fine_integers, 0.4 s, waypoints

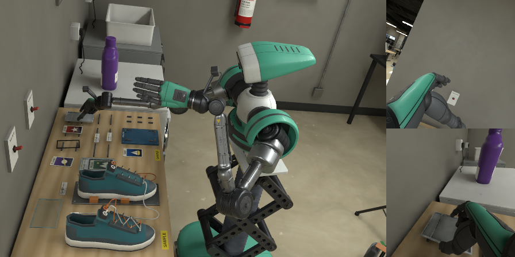R 753 -407 34, 60 -5 -80, -7 -100 0, 44, tips 15 6 125, 15 87 126, 6 44 74, -10 40 66, -21 39 60. L 496 192 510, 54 -80 -28, -82 -42 -39, 96, tips 15 12 123, 21 -106 124, 4 -106 125, -13 -107 122, -28 -104 102. Base. Camera 651 1304 1062, -23 -82 -53, -97 18 15
75273,-40680,3418,29490,-1034,9951,4372,1529,639,12457,1469,8657,12568,604,4365,7423,-970,4015,6605,-2141,3886,5965,49606,19230,50977,17419,-14650,16438,9600,1504,1196,12310,2111,-10563,12424,398,-10617,12531,-1257,-10692,12153,-2813,-10437,10222,0,0,0

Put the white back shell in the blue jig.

75300,-40964,2826,29491,-1044,9958,4357,1461,684,12467,1476,8645,12558,606,4366,7434,-975,4019,6526,-2095,3887,5900,49598,19225,50982,17417,-14652,16440,9600,1503,1195,12310,2112,-10563,12425,399,-10616,12531,-1257,-10692,12153,-2813,-10436,10222,-1,0,0
